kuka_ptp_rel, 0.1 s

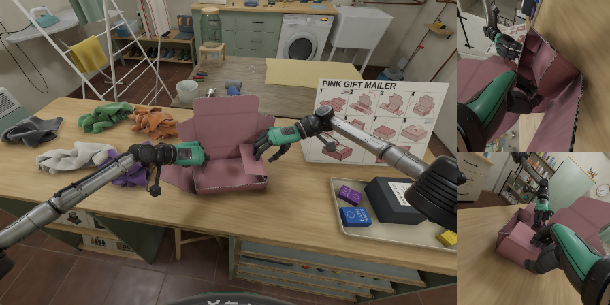R joints 60 32 -69 50 129 -75 -98, 521 -123 80, -4 38 -92, -11 92 39, 38, tips 15 21 125, 21 74 125, 4 74 125, -12 74 122, -27 75 109. L joints 32 42 -49 92 78 -36 -77, 528 103 50, 55 -10 -83, -4 99 -15, 0, tips 18 -42 123, 25 -55 126, 6 -51 124, -10 -43 56, -22 -42 51. Torso joints 365. Base. Head 0 46. Camera 91 1 572, 68 0 -73, 0 -100 0

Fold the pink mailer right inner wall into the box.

R: PTP_REL {A1 -0.39, A2 1.33, A3 0.41, A4 1.44, A5 0.01, A6 0.28, A7 0.04}
R: GRIP(38.0)
